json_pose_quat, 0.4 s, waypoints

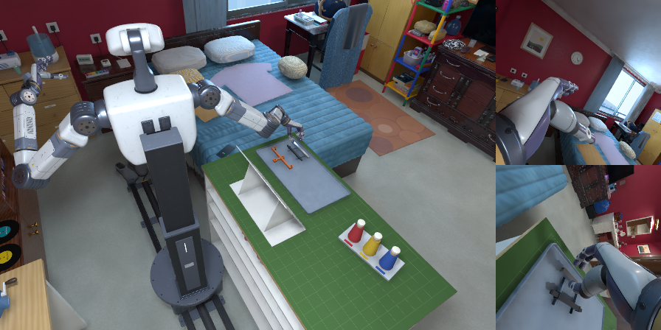R 200 -789 52, -48 -5 -87, 11 -99 0, 34, tips 15 23 124, 24 71 125, 6 72 125, -9 40 66, -21 39 59. L 523 319 557, 47 -87 -16, -83 -37 -42, 96, tips 15 12 123, 21 -106 124, 4 -106 125, -13 -107 122, -28 -104 102. Base. Camera -990 74 1276, 64 -30 -71, -39 -92 3
{"right": {"position": [0.200, -0.789, 0.052], "rotation": [0.014, 0.966, 0.053, -0.251], "gripper": 0.034, "thumb": [0.015, 0.023, 0.124], "index": [0.024, 0.071, 0.125], "middle": [0.006, 0.072, 0.125], "ring": [-0.009, 0.040, 0.066], "little": [-0.021, 0.039, 0.059]}, "left": {"position": [0.523, 0.319, 0.557], "rotation": [0.200, 0.555, -0.524, 0.615], "gripper": 0.096, "thumb": [0.015, 0.012, 0.123], "index": [0.021, -0.106, 0.124], "middle": [0.004, -0.106, 0.125], "ring": [-0.013, -0.107, 0.122], "little": [-0.028, -0.104, 0.102]}, "base": [0.000, 0.000, 0.000]}

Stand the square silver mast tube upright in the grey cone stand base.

{"right": {"position": [0.203, -0.789, 0.039], "rotation": [0.015, 0.967, 0.053, -0.250], "gripper": 0.027, "thumb": [0.015, 0.027, 0.124], "index": [0.024, 0.068, 0.125], "middle": [0.006, 0.067, 0.125]}}
